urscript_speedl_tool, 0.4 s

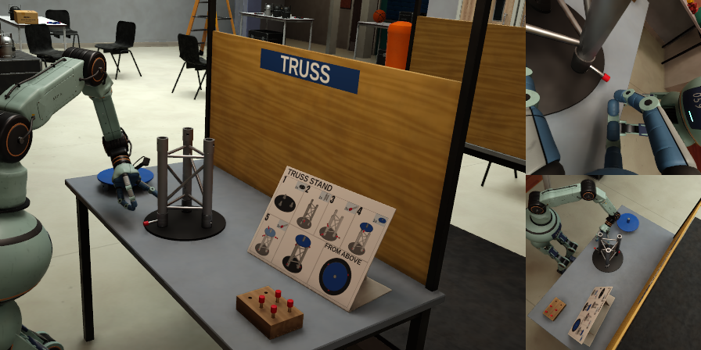R -365 694 1626, 40 56 -72, -81 -15 -57, 72, tips 0 -113 126, 8 5 147, -8 5 147. Base. Camera 1484, 2 33 94, 100 -6 0

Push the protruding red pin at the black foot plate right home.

speedl(in_tool([0.001, -0.006, 0.026, 0.03, 0.02, 0.00]), a=5)
rq_move(126)
set_thumb([0.000, 0.006, 0.004])
set_index([0.000, 0.000, 0.000])
set_middle([0.000, 0.000, 0.000])
set_base([0.000, 0.000, 0.000])
